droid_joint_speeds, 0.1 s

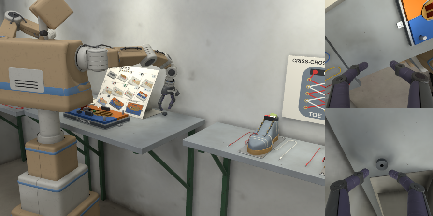R joints 93 25 -134 33 -53 44 -37, 543 -400 45, 10 18 -98, -87 49 0, 41, tips 0 -29 146, 0 28 147. L joints 129 30 -125 119 -62 21 -134, 349 238 162, 0 0 -100, -63 -78 0, 45, tips 0 31 146, 0 -31 146. Torso joints 528. Base. Camera -1235 -1091 593, 89 36 -28, 37 -93 0

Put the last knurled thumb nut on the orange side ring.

[0.19, 0.14, 0.08, 0.32, -0.15, -0.12, -0.18, 0.68, 0.000, 0.000, 0.000, 0.000, 0.000, 0.000, 0.00, 0.00, 0.00, 0.00, 0.00, 0.00, 0.00, 0.64, 0.000, 0.000, 0.000, 0.000, 0.000, 0.000, 0.000, 0.000, 0.000, 0.00]
